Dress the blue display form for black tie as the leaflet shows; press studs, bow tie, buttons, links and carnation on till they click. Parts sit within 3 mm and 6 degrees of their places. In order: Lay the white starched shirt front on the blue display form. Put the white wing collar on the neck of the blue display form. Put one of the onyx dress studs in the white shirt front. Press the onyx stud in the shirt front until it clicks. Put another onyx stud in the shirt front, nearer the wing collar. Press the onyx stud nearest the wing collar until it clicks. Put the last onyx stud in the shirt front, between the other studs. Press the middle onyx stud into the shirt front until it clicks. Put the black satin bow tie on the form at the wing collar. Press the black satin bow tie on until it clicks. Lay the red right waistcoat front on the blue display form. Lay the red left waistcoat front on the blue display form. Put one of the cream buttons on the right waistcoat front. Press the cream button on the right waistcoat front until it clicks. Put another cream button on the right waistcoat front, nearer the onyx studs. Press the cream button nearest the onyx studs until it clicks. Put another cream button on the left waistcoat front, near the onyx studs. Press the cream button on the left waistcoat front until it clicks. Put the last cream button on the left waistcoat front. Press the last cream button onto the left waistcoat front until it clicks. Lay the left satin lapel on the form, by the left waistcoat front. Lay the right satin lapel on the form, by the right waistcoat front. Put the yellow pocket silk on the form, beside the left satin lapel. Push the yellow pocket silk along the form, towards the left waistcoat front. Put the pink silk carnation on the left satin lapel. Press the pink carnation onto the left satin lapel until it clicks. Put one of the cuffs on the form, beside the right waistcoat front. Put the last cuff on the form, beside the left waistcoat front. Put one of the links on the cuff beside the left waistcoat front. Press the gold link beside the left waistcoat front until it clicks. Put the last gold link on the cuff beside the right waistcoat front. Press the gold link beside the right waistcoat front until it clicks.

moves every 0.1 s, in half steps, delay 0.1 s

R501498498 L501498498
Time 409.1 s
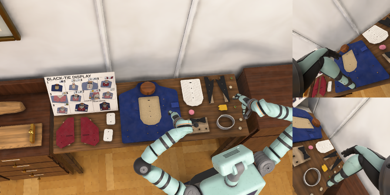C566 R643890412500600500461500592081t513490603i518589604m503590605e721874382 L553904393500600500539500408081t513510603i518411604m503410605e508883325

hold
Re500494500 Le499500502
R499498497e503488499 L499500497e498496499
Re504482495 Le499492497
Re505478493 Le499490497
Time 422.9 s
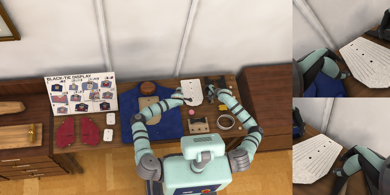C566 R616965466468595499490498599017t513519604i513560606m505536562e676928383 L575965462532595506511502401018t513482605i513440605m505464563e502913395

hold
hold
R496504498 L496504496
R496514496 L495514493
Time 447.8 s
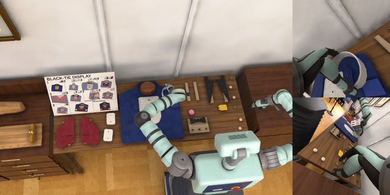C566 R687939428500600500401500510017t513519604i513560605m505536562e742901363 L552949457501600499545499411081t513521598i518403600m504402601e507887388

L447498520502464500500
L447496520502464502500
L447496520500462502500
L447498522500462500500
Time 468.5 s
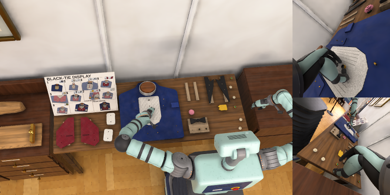C566 R687939428500600500401500510017t513519604i513560605m505536562e742902363 L522969426502600502459503409012t514478591i514443592m505464562e482880354

L503488506
L506492515
L508496515
L507498513
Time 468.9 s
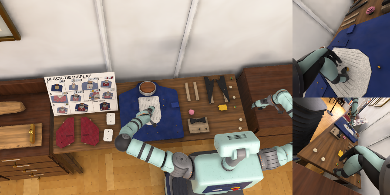C566 R687939428500600500401500510017t513519604i513560605m505536562e742902363 L523966427502600502459503409012t514478591i514443592m505464562e483879355

L503502506
L502508500
L500510498
L500508498i500500499
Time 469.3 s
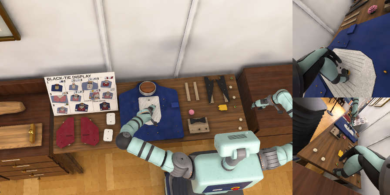C566 R687939428500600500401500510017t513519604i513560605m505536562e742902363 L524968429502600502459503409012t514478591i514443592m505464562e483880357

L500510498
L498512498t501500501
L498514500
Lt502501502
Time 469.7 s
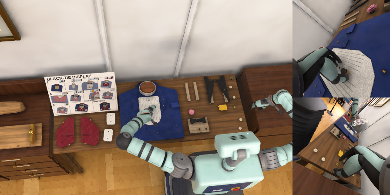C566 R687939427500600500401500510017t513519604i513560605m505536562e742902364 L524968429502600502459503409011t513477589i514443591m505464562e484881357

L500512500
Lt503502503
hold
Lt503502504
L500510500
L500496500t504503504
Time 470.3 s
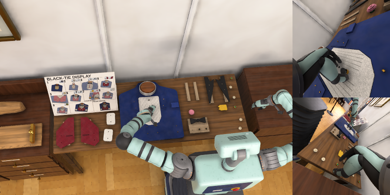C566 R687939427500600500401500510017t513519604i513560605m505536562e742902364 L524968429501600502459502409011t513476588i514443591m505464562e484881357

L502482500t504503505
L517468494500504500500
L534460484502508500500t499500500
L559468475502512500500t498498498
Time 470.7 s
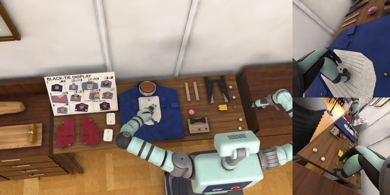C566 R687939428500600499401500510017t513519604i513560605m505536562e742902363 L526965429501600502458502409014t517479593i514443591m505464562e484879357

L578480469500514500500
L590490468498516500500t499499498
L596496467498518500500
L596498467500520500500
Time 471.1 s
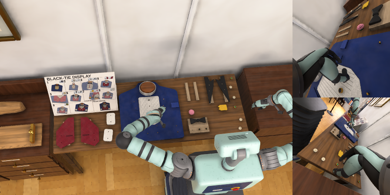C566 R687939427500600500401500510017t513519604i513560605m505536562e742902363 L542961423501600502449502414012t515478591i514443591m505464562e484879358

L597498465500520500500e521518545
L597498463498520500500
L597496465500520500500
L594498467500518500500
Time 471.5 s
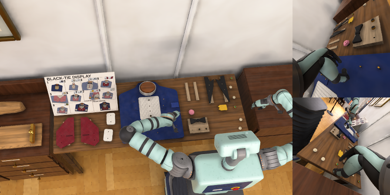C566 R687939428500600500401500510017t513519604i513560605m505536562e742901363 L563961416501600501436501423012t515478590i514443591m505464562e489884368

L590498468500518500500
L582498469500516500500
L574500472500514500500
L565504475498514500500e547518544
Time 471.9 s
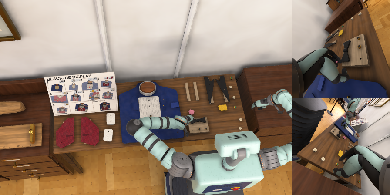C566 R687939428500600500401500510017t513519604i513560605m505536562e742901363 L583961409500600501427501432012t515478590i514443591m505464562e498890380

L557510478498512500500e544518537
L546514481500508500500e537524528
L538516484500508500500e532524522
L528514487500506498500e524520515
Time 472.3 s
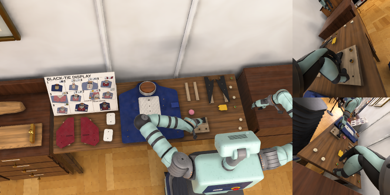C566 R687939428500600500401500510017t513519604i513560605m505536562e742901363 L596963405499600500421500438012t515478590i514443591m505464562e508895388

L519508490500504498500e517512510
L511504493e511510505
hold
hold
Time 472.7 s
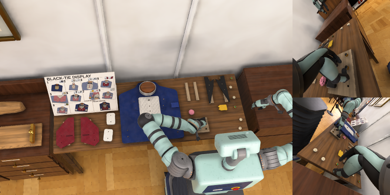C566 R687939428500600500401500510017t513519604i513560605m505536562e742901363 L601966403500600500419500441012t515478590i514443591m505464562e512898390

L498498498
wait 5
L496496498
hold
hold
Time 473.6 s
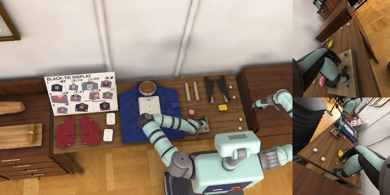C566 R687939428500600500401500510017t513519604i513560605m505536562e742901363 L601966403500600500419500441012t515478590i514443591m505464562e512898390

hold
L498506498
L500512498502502500500
L500514498
L498512498
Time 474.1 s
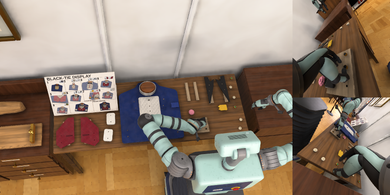C566 R687939428500600500401500510017t513519604i513560605m505536562e742901363 L601967403500600500419500442012t515478590i514443591m505464562e512900390

L498510498
L498506498
L498502498
L498500498
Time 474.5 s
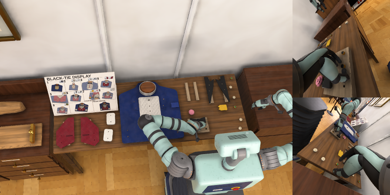C566 R687939428500600500401500510017t513519604i513560605m505536562e742901363 L601970403500600500419500442012t515478590i514443591m505464562e512902390

hold
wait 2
Lt500495500i501505500
hold
Lt500496500
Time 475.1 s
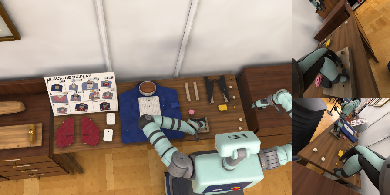C566 R687939428500600500401500510017t513519604i513560605m505536562e742901363 L601970403500600501419500442011t515477590i514444591m505464562e512902390

Lt500498500i500505500
hold
Lt500499500i500505500
Lt500502500i500501500
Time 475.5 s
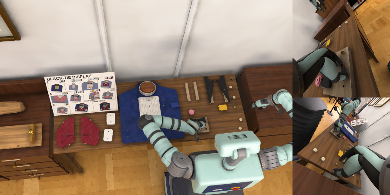C566 R687939428500600500401500510017t513519604i513560605m505536562e742901363 L601970403500600501419500442004t515473591i515449591m505464562e512902390

Lt500501499m500500499
Lt500499499i500502499m500500498
hold
Lm500500498
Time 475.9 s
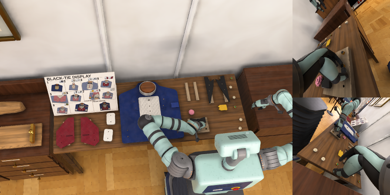C566 R687939428500600500401500510017t513519604i513560605m505536562e742901363 L601970403500600501419500442005t515474590i515451592m505464561e512902390

hold
Lt500498500
L498494498
L498490498
